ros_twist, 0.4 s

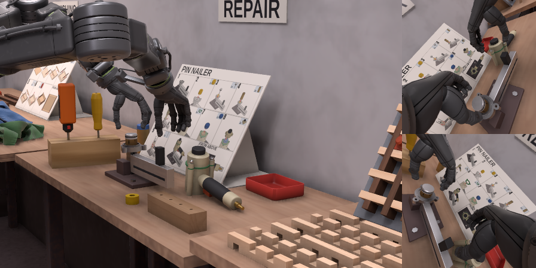R 512 -206 147, 0 1 -100, 89 46 1, 53, tips 13 7 104, 18 72 105, 4 72 105, -10 72 102, -24 74 92. L 493 -55 139, 0 0 -100, -90 44 0, 49, tips 12 -8 105, 18 -70 106, 3 -70 105, -11 -70 102, -23 -72 91. Base. Camera -239 -1509 422, 53 82 -19, 84 -54 0

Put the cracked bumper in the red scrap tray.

right_twist: {linear: {x: 0.000, y: 0.000, z: 0.000}, angular: {x: 0.00, y: 0.00, z: 0.00}}
right_gripper: {position: 0.053}
right_thumb: {thumb_x: 0.000, thumb_y: 0.000, thumb_z: 0.000}
right_index: {index_x: 0.000, index_y: 0.000, index_z: 0.000}
right_middle: {middle_x: 0.000, middle_y: 0.000, middle_z: 0.000}
right_ring: {ring_x: 0.000, ring_y: 0.000, ring_z: 0.000}
right_little: {little_x: 0.000, little_y: 0.000, little_z: 0.000}
left_twist: {linear: {x: -0.004, y: 0.002, z: -0.050}, angular: {x: 0.00, y: 0.00, z: 0.00}}
left_gripper: {position: 0.049}
left_thumb: {thumb_x: 0.000, thumb_y: 0.000, thumb_z: 0.000}
left_index: {index_x: 0.000, index_y: 0.000, index_z: 0.000}
left_middle: {middle_x: 0.000, middle_y: 0.000, middle_z: 0.000}
left_ring: {ring_x: 0.000, ring_y: 0.000, ring_z: 0.000}
left_little: {little_x: 0.000, little_y: 0.000, little_z: 0.000}
cmd_vel: {linear: {x: 0.000, y: 0.000}, angular: {z: 0.000}}
